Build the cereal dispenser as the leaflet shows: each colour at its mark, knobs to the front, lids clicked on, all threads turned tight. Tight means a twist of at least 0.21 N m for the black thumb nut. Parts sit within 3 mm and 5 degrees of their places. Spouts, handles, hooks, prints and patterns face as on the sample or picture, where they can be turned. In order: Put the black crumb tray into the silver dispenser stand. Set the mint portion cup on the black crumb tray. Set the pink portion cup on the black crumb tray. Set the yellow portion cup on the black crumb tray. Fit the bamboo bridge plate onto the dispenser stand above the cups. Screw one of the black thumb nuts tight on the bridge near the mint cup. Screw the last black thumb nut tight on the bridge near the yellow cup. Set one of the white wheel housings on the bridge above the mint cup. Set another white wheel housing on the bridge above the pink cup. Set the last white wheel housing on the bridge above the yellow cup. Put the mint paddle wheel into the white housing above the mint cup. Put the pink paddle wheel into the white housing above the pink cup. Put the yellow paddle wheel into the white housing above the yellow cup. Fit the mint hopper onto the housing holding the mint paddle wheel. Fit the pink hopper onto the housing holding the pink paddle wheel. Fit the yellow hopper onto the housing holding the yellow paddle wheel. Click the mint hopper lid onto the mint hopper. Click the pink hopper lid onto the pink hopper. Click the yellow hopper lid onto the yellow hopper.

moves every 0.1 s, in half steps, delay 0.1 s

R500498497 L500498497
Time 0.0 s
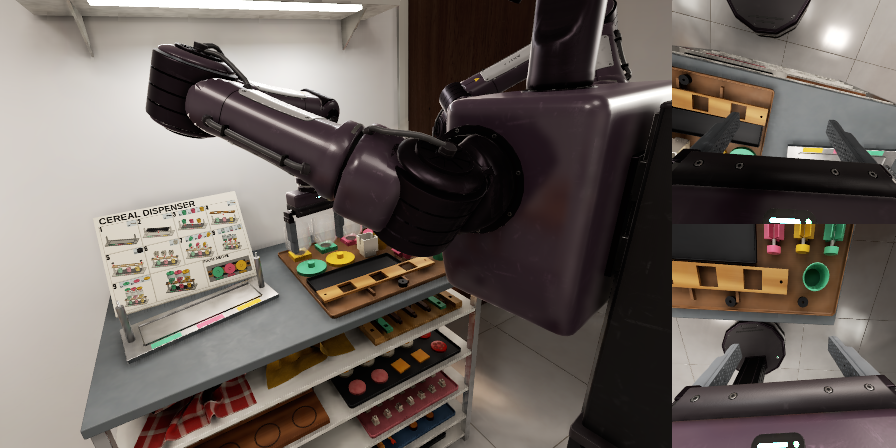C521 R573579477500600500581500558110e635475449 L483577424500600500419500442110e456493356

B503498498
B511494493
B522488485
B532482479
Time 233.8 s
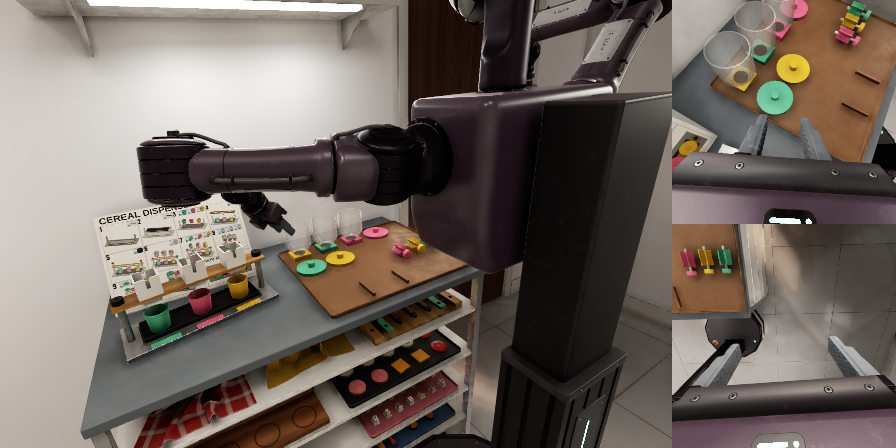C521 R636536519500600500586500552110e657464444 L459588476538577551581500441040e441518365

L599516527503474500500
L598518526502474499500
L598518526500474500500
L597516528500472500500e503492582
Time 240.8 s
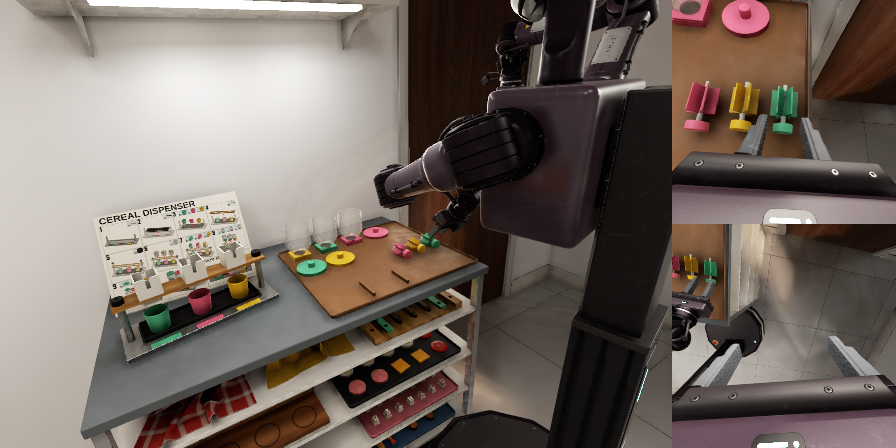C521 R643536548500600500573500568110e678464479 L578619521470576557589500546040e531553446

hold
L499500498
L499510498
L499522498
L500534497499500498500
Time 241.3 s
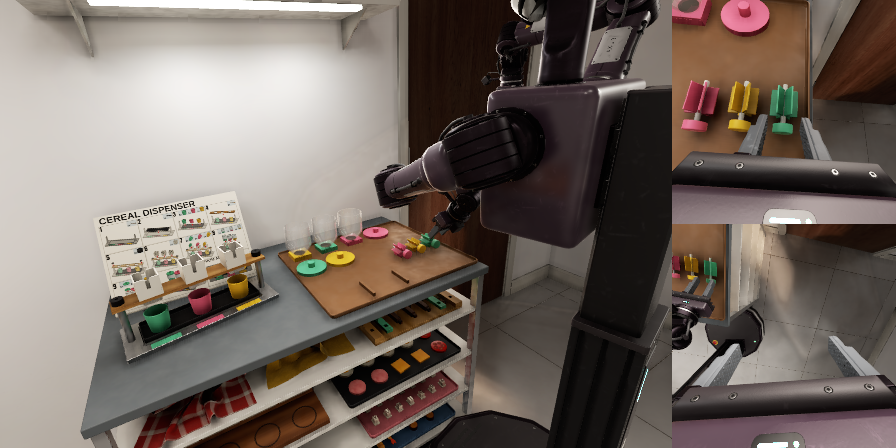C521 R643536548500600500573500568110e678464479 L578621521470576558589500546040e531553446

L500540497
L500536497
L500526497
L499514496
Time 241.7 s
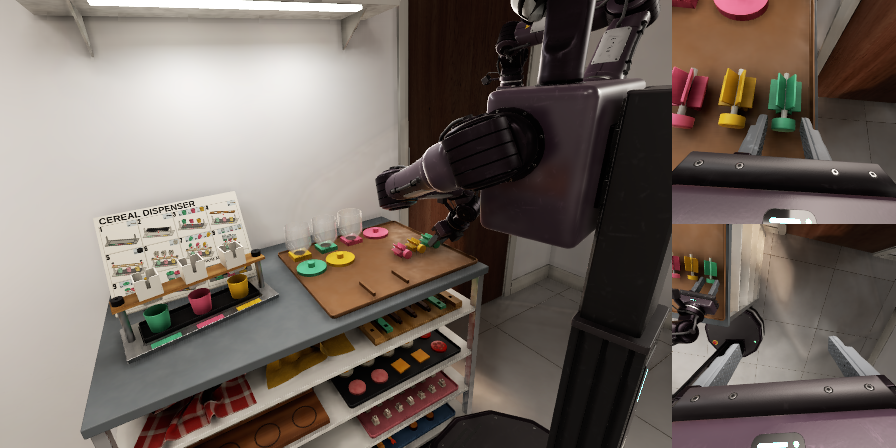C521 R643536548500600500573500568110e678464479 L578629522471577557589500546040e532554446

hold
hold
L500498497500500500480
hold
hold
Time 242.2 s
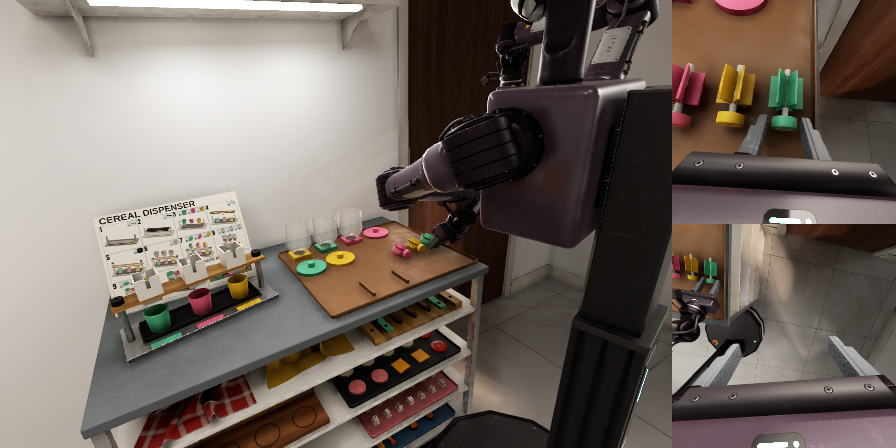C521 R643536548500600500573500568110e678464479 L578630521471577557589500546040e532555446

hold
hold
hold
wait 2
L500486497
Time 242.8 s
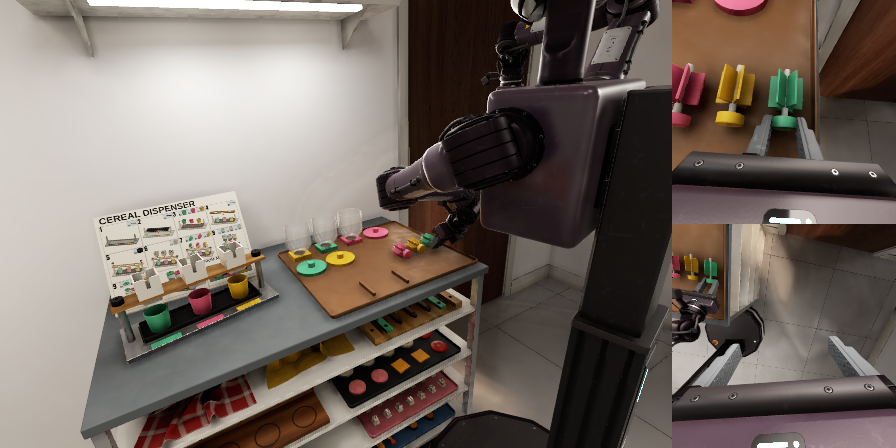C521 R643536548500600500573500568110e678464479 L578630521471577557589500546029e532555446

L499468498
L495442496
L486422495
L471412494501498502500
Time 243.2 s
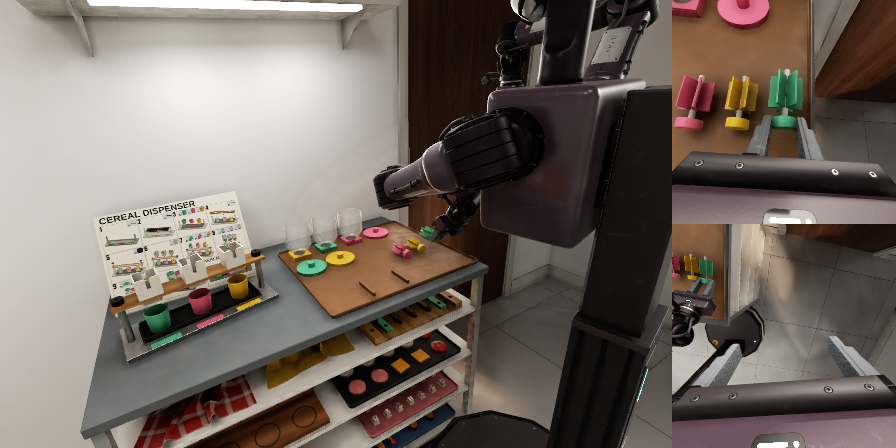C521 R643536548500600500573500568110e678464479 L577621521471577557589499546029e531554446

L451412491e474474499
L432424488500496500500e450446499
L415442485e433424492
L401462483e424422476
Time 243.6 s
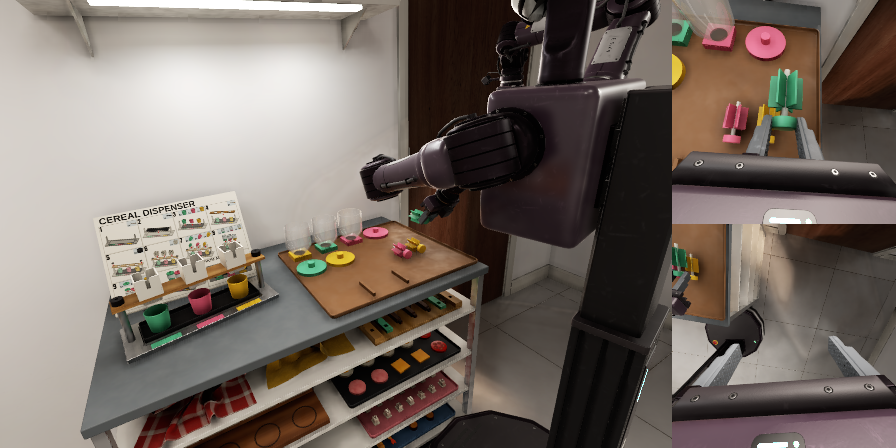C521 R643536548500600500573500568110e678464479 L565604520470577557588499547029e523547445

L395476482498498501500e424422466
L396484479500496500500e431422459
L400490474e431448446
L399492467500498500500
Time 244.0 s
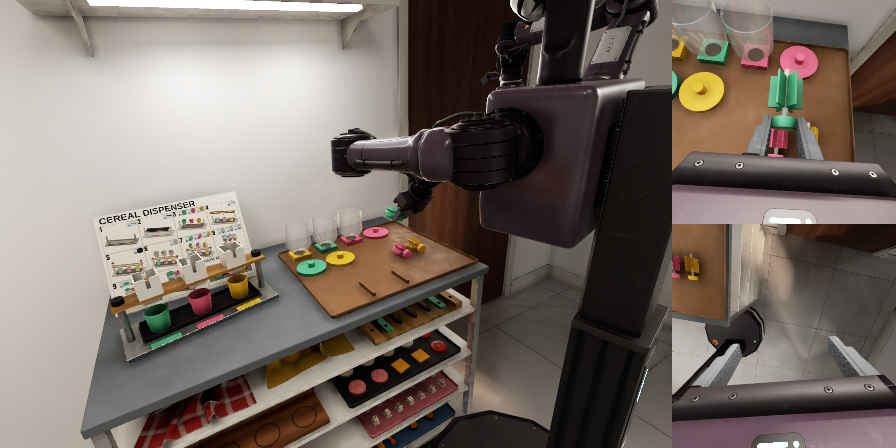C521 R643536548500600500573500568110e679464479 L543599516469577556587500549029e506530438

L400492461500498500500
L403492454500498500500
L408494448500496500500
L412494440e451506405
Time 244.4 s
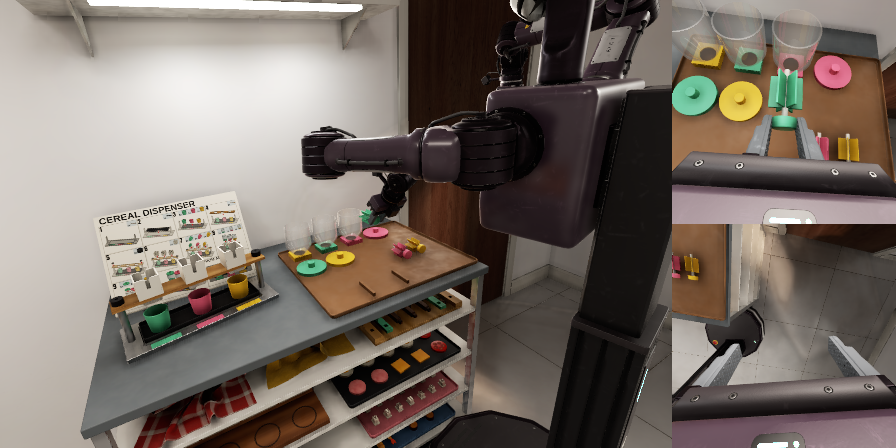C521 R643536548500600500573500568110e679464479 L521598507468577556586500550029e491526421

L416492435500498500500e459500399
L420492430500498500500
L423492425
L425496424500498500500
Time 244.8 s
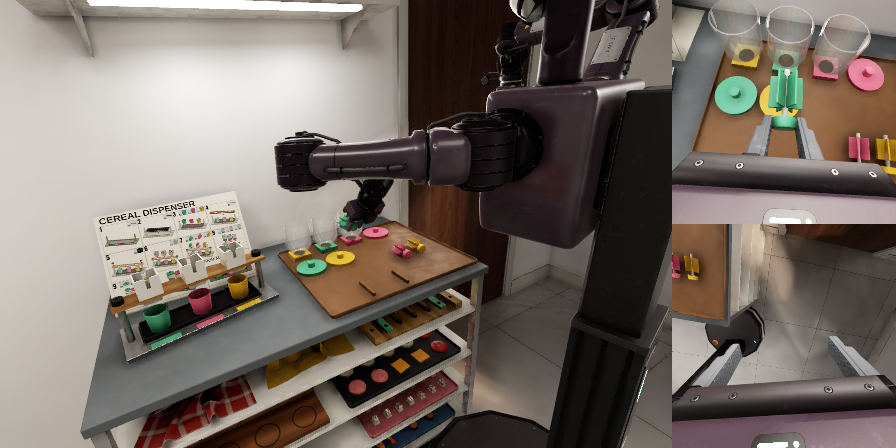C521 R643536548500600500573500568110e679464479 L503597493467577555586500552029e482525399

L426498425
L432506430501498502500
L441516439
L462522458500498500500
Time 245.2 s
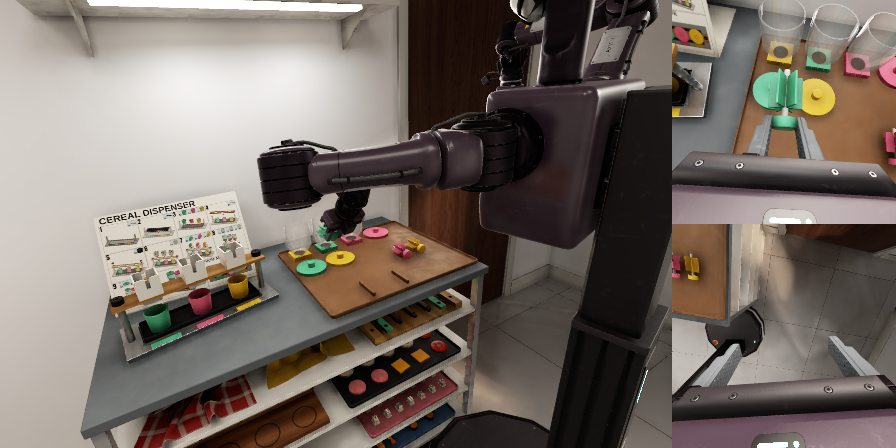C521 R643536547500600500573500568110e678464479 L487597478466577555585500553029e480525374

L482522478
L495514494
hold
L502498499
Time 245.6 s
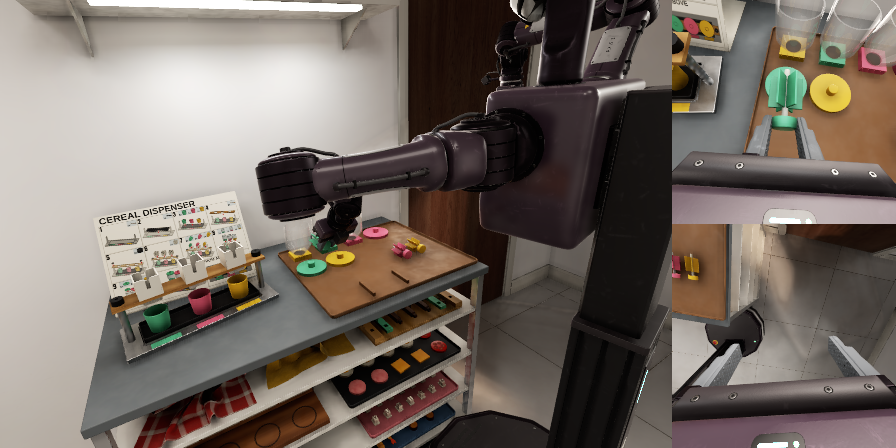C521 R643536548500600500573500568110e678464479 L483601474466577554585500553029e481527366

hold
hold
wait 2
L502500499
hold
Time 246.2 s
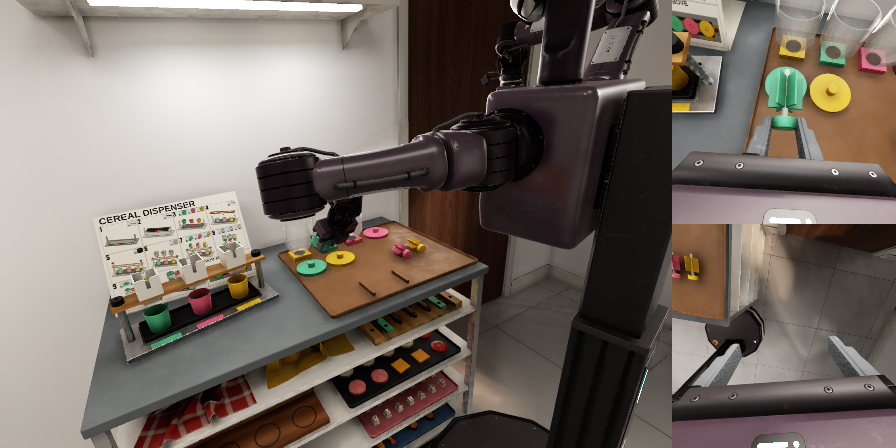C521 R643536547500600500573500568110e678464479 L483601474466577554585500553029e481527367

hold
hold
B501504500
B503514500
B505524500
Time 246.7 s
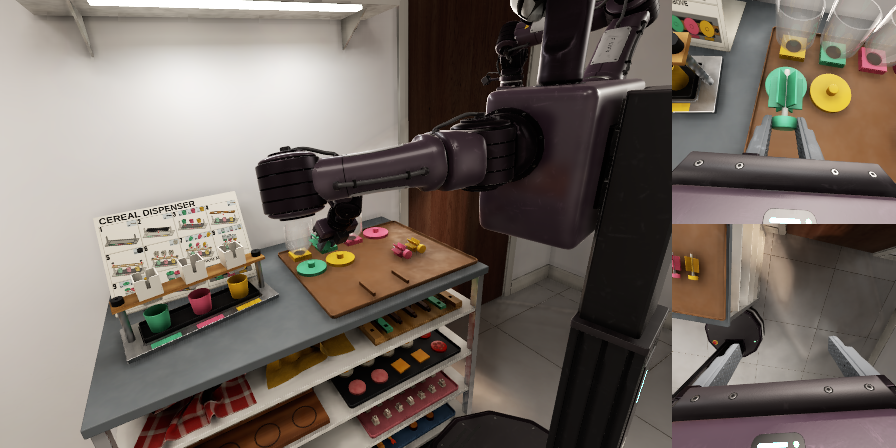C521 R643536547500600500573500568110e678464479 L483601474466577554585500553029e481527366

B506526500
L493502493 B504517500
hold
hold
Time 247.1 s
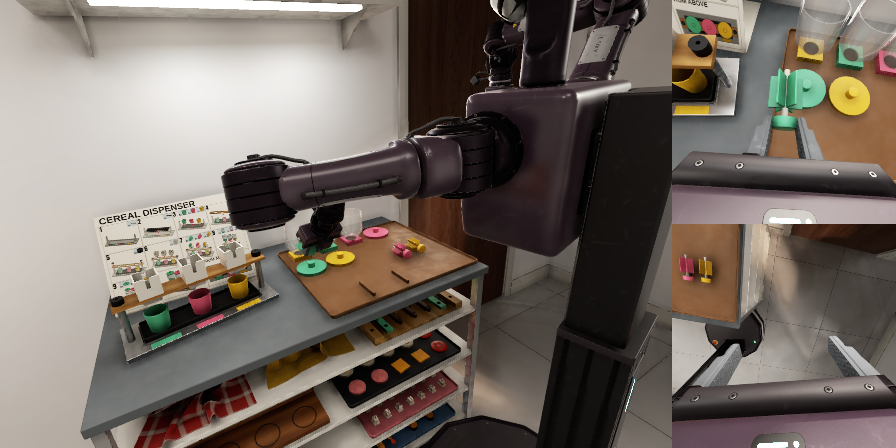C521 R631535542501600501573499568110e669464475 L472602468466577554584499553029e472527362

hold
hold
hold
hold
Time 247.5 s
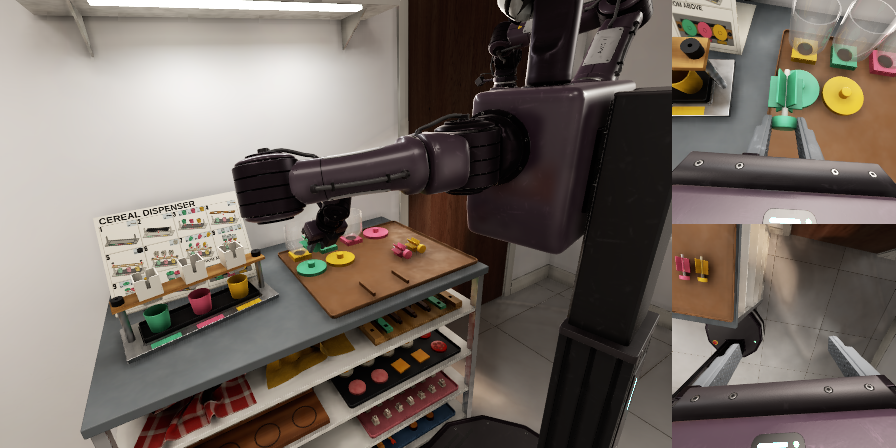C521 R636536544499600500573501568110e670464475 L476601470465577554585501553029e472527363

hold
hold
hold
L502484499
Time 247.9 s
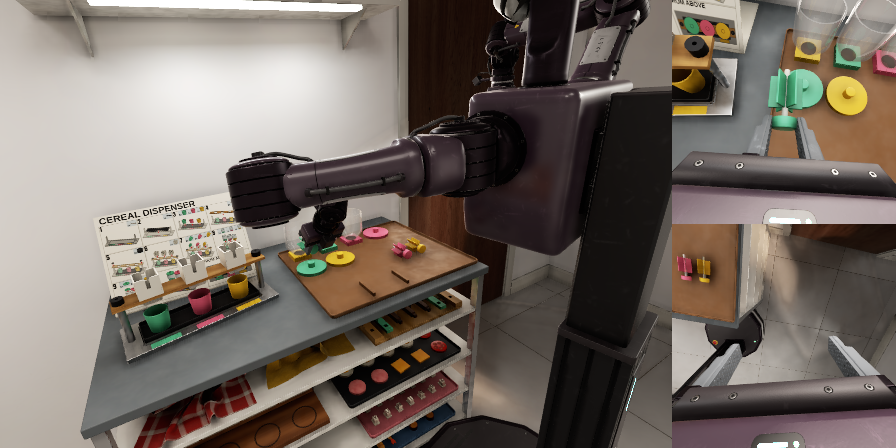C521 R634535543500600500573500568110e670464475 L474602469466577554585500553029e472527362

L498468497
L485446489
L467426482500498500500
L447424472
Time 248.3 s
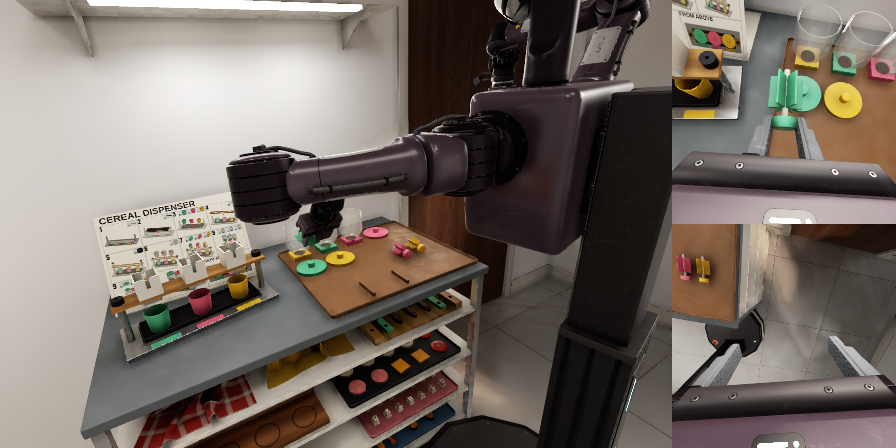C521 R634536543500600500573500568110e670464475 L472593468466577554585500553029e473525360

L430434462500498500500
L418448455500496500500
L412460453
L408470451
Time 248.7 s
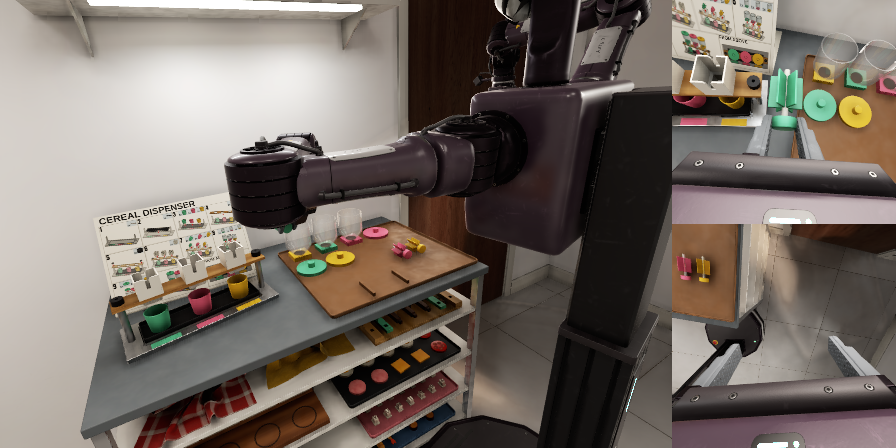C521 R634536543500600500573500568110e670464475 L456580460465577553583500555029e476522350

L405478450501498502500
L404484449501496502500
L405488448
L405490450500496500500
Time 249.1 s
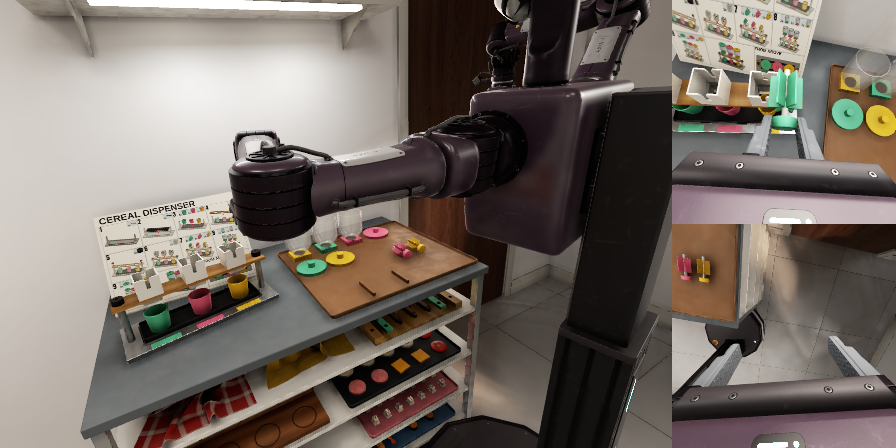C521 R634536543500600500573500568110e670464475 L435575449464577553582500557029e480523341

L405494450
L406496449
L406496449500496503500
L405496450
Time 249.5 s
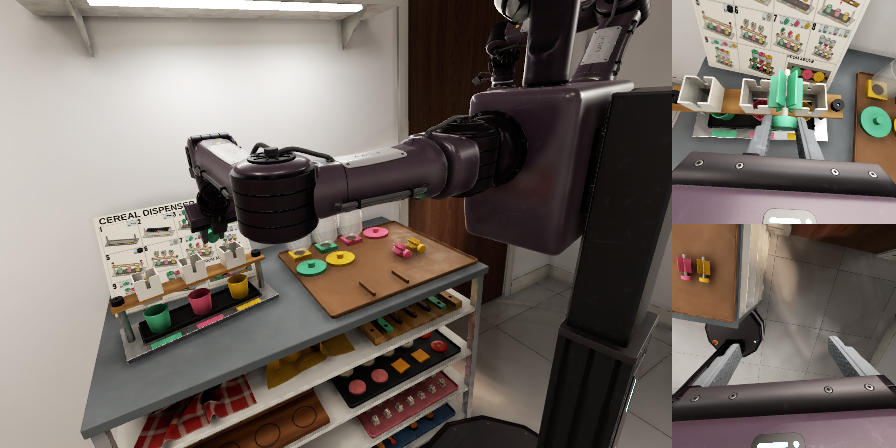C521 R634536543500600500573500568110e670464475 L413574439463577552582500558029e481523340

Re498500501 L406500449e486490525
L406508449500498500500
L408512451501496502500
L421532456
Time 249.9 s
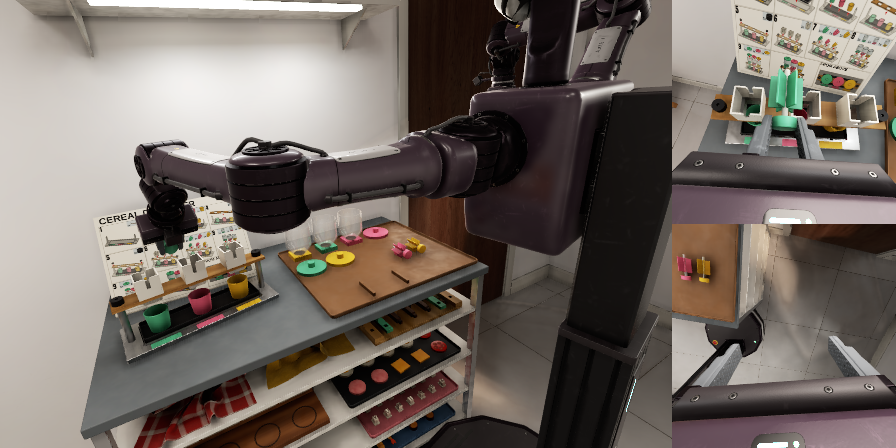C521 R634536543500600500573500568110e670464475 L392576428462577552581500559029e478522345

L435542465
L462540478
L487530489
L500514497
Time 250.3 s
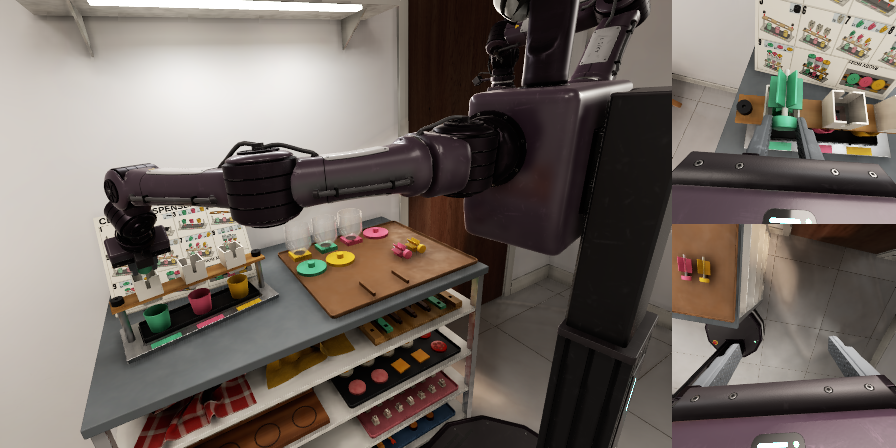C521 R634536543500600500573500568110e670464475 L379585422462577552580500560029e475523353

hold
hold
hold
hold
hold
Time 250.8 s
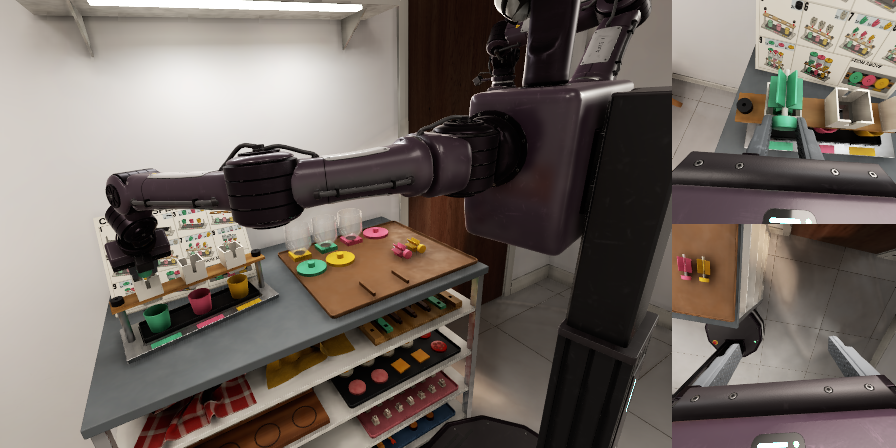C521 R634536543500600500573500568110e670464475 L379586422461576551580500560029e475523353

L504496499
hold
L504496499
hold
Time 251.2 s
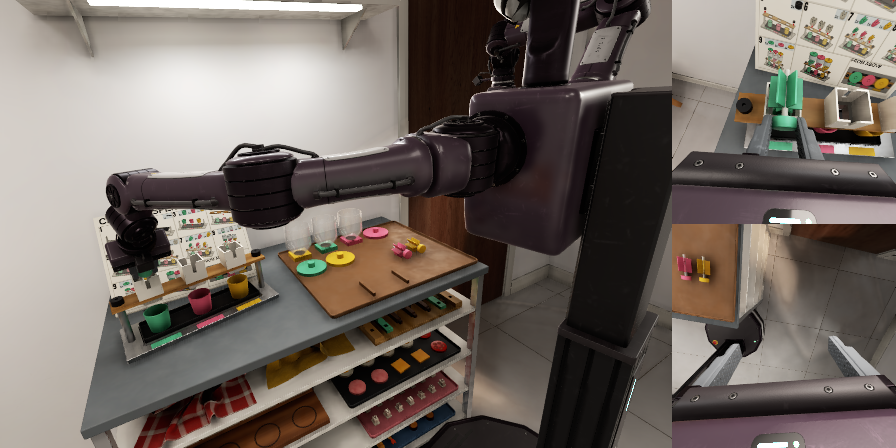C521 R634535543500600500573500568110e670464475 L380586422461577551580500560029e475523353

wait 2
L502500499
L502502499
L502504499
L502508499
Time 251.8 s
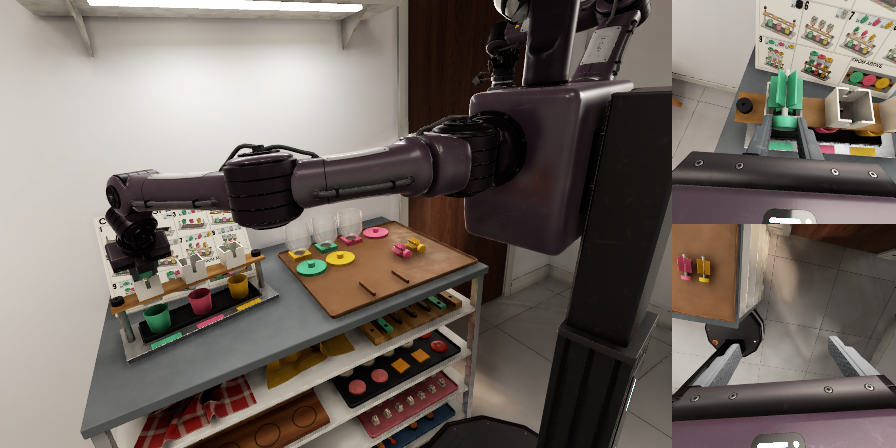C521 R634536543500600500573500568110e670464475 L379586422461577551580500560029e475524353

L504508499
L504508499
L503508500
L503508500
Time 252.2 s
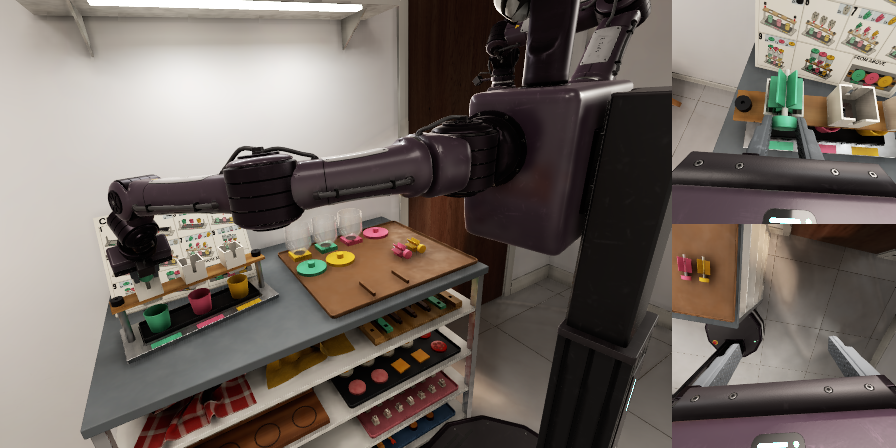C521 R634536543500600500573500568110e670464475 L379589421461577551580500560029e475524353

L503508500
L504508499
L504508499
L502508499
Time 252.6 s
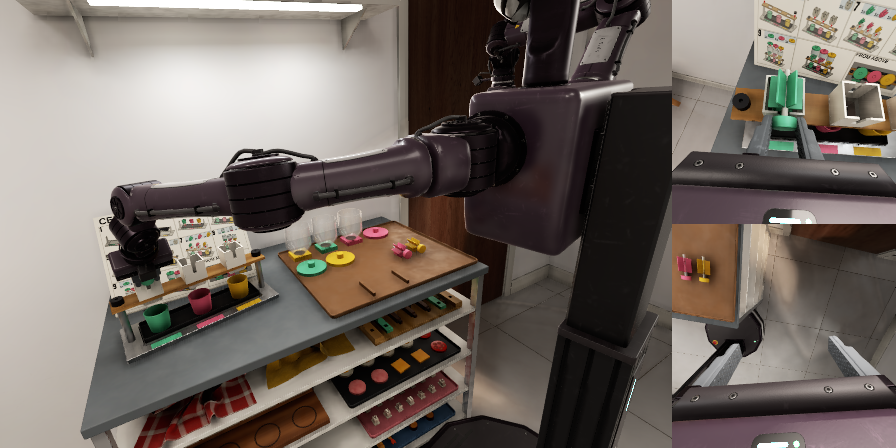C521 R634536543500600500573500568110e670464475 L379591422461577551580500560029e474525354

L502508499
L504510499
L504508499
L502508499
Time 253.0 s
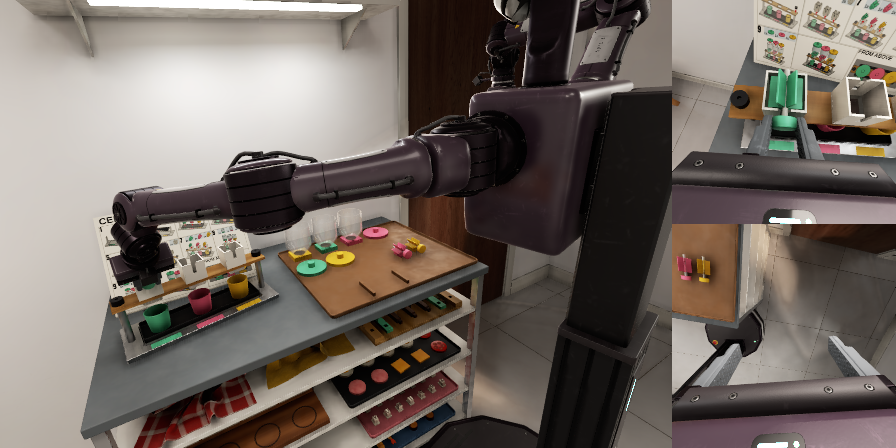C521 R634536543500600500573500568110e670464475 L379594421461577551580500560029e474526354

L503508500
L504508499
L504508499
L503508500
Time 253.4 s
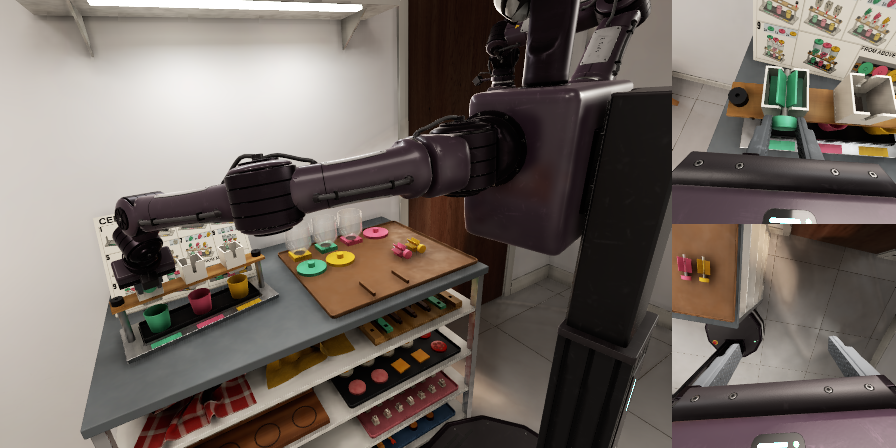C521 R634536543500600500573500568110e670464475 L379596421461577551580500560029e474527354

L503508500
L502508499
L503508498
L504504499
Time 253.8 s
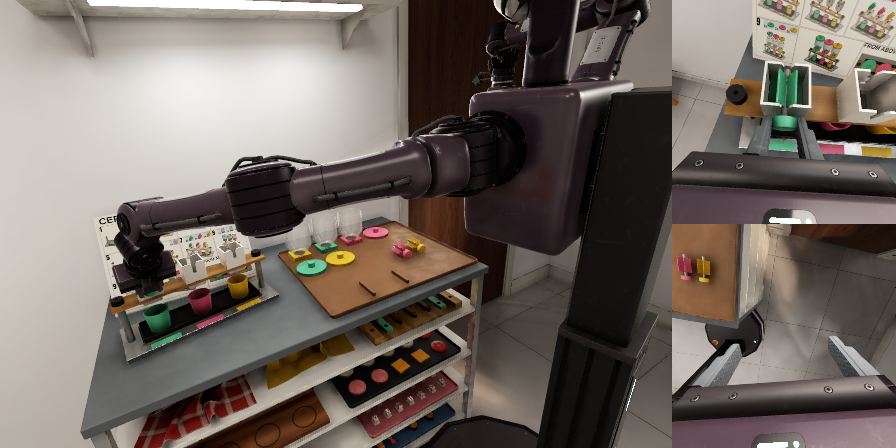C521 R634536543500600500573500568110e670464475 L379599422461576552580500560029e474527355

hold
hold
hold
L502498499500500500500
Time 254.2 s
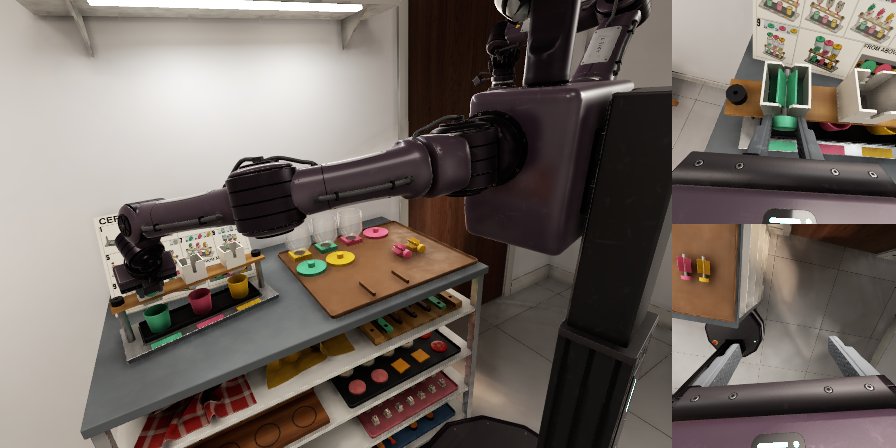C521 R634536543500600500573500568110e670464475 L379599422461576552580500560029e474528355

hold
hold
hold
L503498500500500500514
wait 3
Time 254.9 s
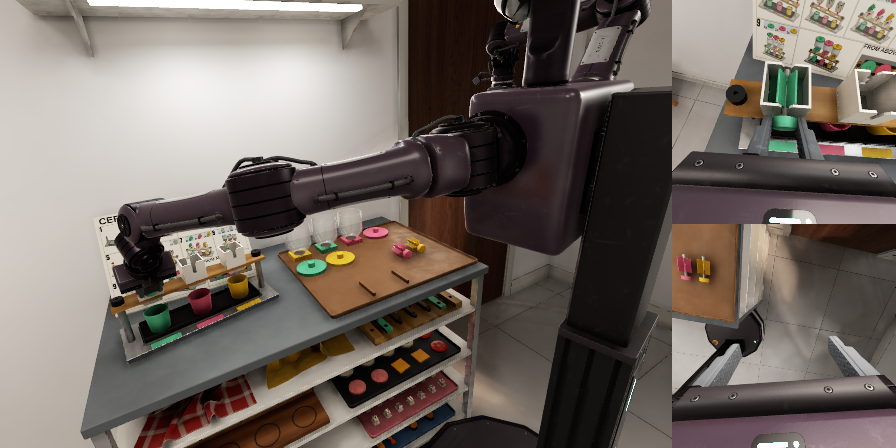C521 R634536543500600500573500568110e670464475 L379599422461576552580500560029e474528355

hold
L503498498
L503494498
L503484498499500498500
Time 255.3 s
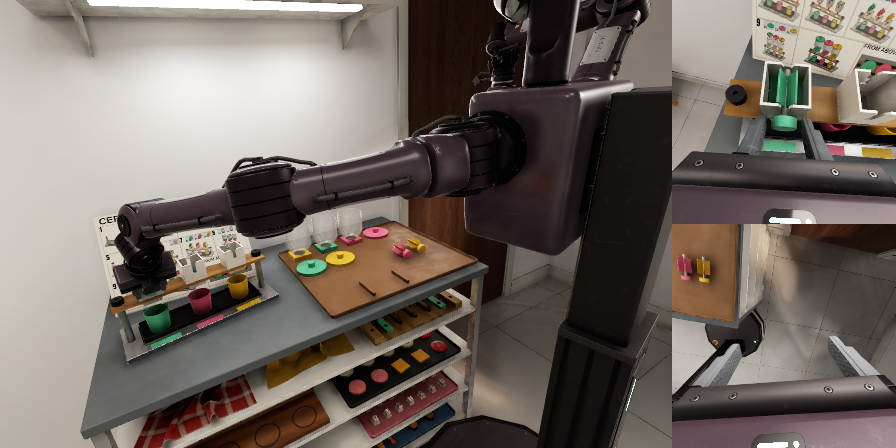C521 R634536543500600500573500568110e670464475 L379599422461576552580500560043e474528355

L504468499
L506448501
L515440504500500500505
L535450514
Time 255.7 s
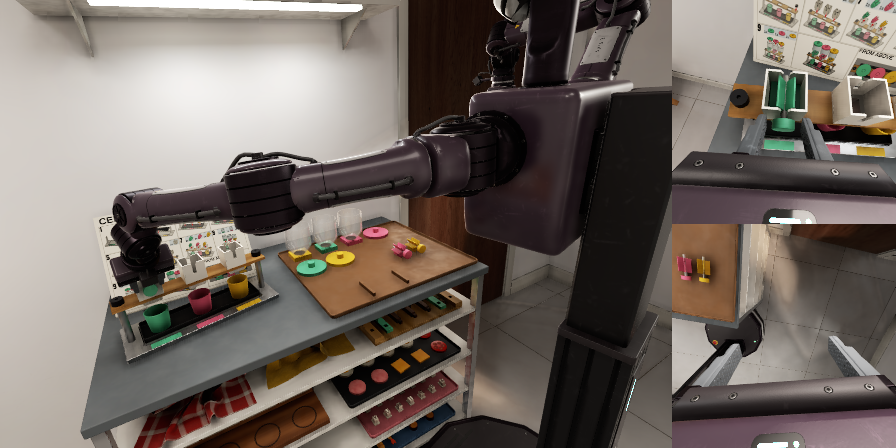C521 R634536543500600500573500568110e670464475 L379593422461577552580500560043e474526354

L559468527499502498500
L580486539496502498500
L592500545496502498500
L597508548
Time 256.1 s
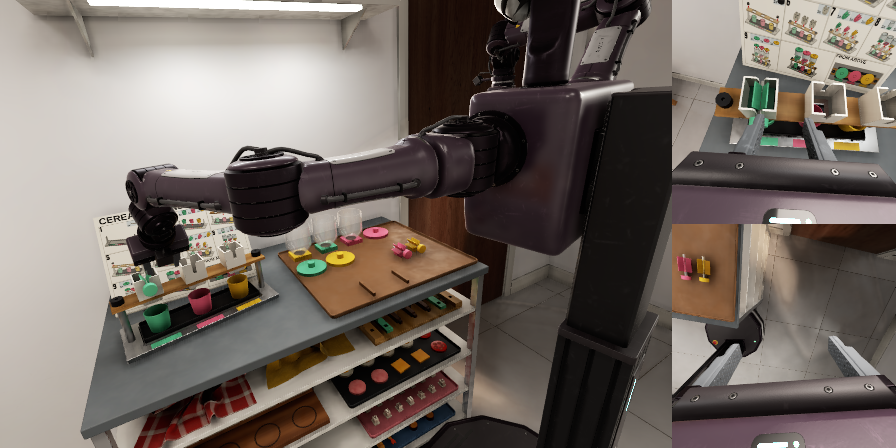C521 R634535543500600500573500568110e670464475 L391585427462578551580500560048e477524347

L597514548498502497500
L597516546498504497500
L594514545498504497500
L594516545496502498500
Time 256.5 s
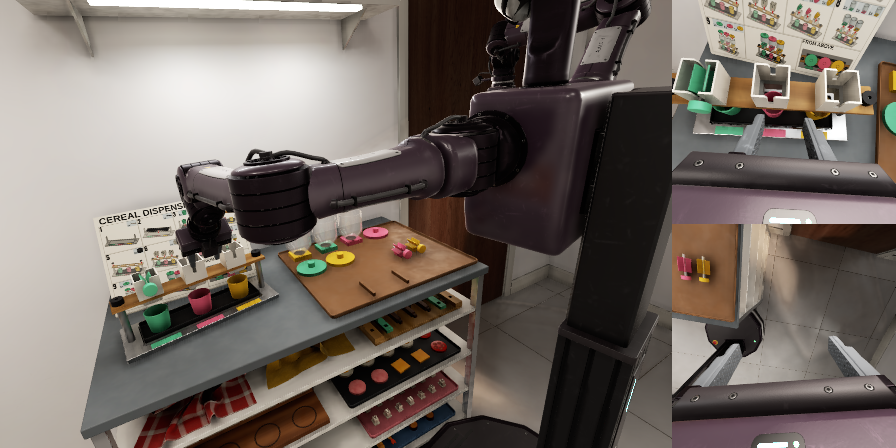C521 R634536543500600500573500568110e670464475 L412588437464579550581500558048e479524342

L596516547496502498500
L597516546496504495500
L596516544496504495500e484496526
L594514545496504498500
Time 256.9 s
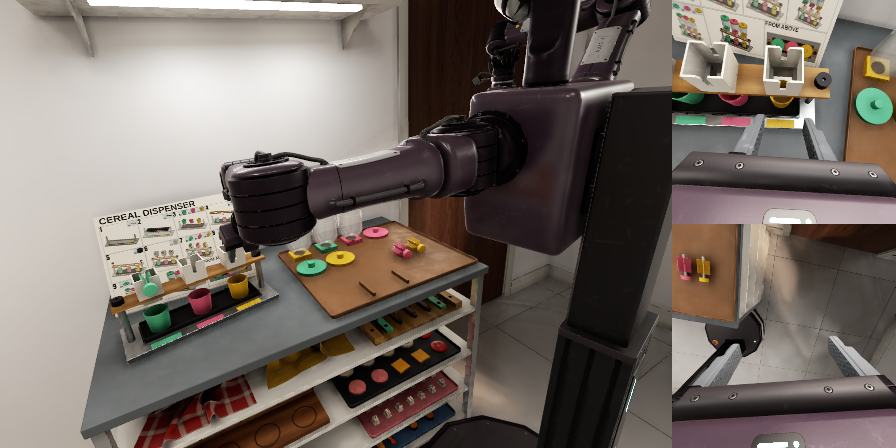C521 R634536543500600500573500568110e669464475 L432592447467581548582500557048e479525343

L594514545496504498500
L594516545496504498500
L594516545496504498500
L594516545495502496500
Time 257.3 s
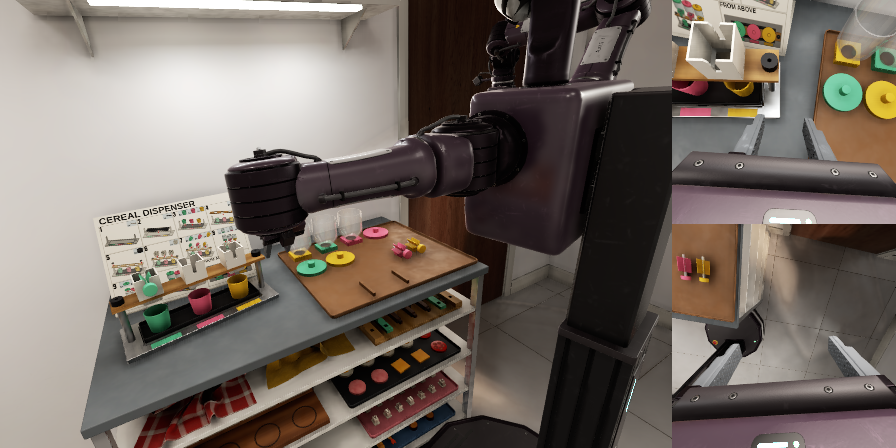C521 R634536543500600500573500568110e670464475 L453596458470583547584500554048e475525351

L594516545495502496500e479498577
L594516545496504498500
L594514545496504498500
L595516542496502495500
